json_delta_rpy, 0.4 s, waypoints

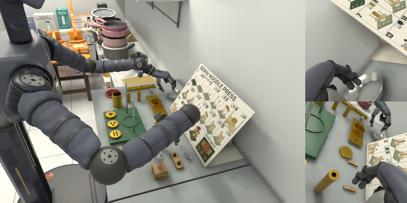R 557 -267 92, 0 0 -100, 29 96 0, 62, tips 15 8 125, 24 85 126, 6 85 126, -10 40 66, -21 39 60. L 704 150 50, 35 -22 -91, -77 49 -42, 51, tips 15 -13 125, 24 -79 126, 6 -79 125, -10 -40 66, -21 -39 59. Base. Camera 224 -850 726, 29 76 -57, 94 -34 4

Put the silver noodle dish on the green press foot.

{"right": {"position": {"x": 0.1, "y": 0.1, "z": -0.1}, "thumb": {"thumb_x": 0.7, "thumb_y": 0.5, "thumb_z": 0.0}, "index": {"index_x": 0.0, "index_y": 0.2, "index_z": 0.0}, "middle": {"middle_x": -0.1, "middle_y": 0.4, "middle_z": 0.1}, "little": {"little_x": 0.2, "little_y": 0.0, "little_z": 0.1}}, "left": {"position": {"x": 0.5, "y": -1.0, "z": -26.3}, "rotation": {"roll": -0.3, "pitch": -0.6, "yaw": 0.5}, "grip": 0.28, "thumb": {"thumb_x": 0.0, "thumb_y": -11.1, "thumb_z": 0.0}, "index": {"index_x": -0.3, "index_y": 14.1, "index_z": 0.0}, "middle": {"middle_x": 0.0, "middle_y": 13.2, "middle_z": 0.0}, "ring": {"ring_x": -0.1, "ring_y": 0.1, "ring_z": 0.0}, "little": {"little_x": 0.3, "little_y": 0.0, "little_z": 0.0}}}
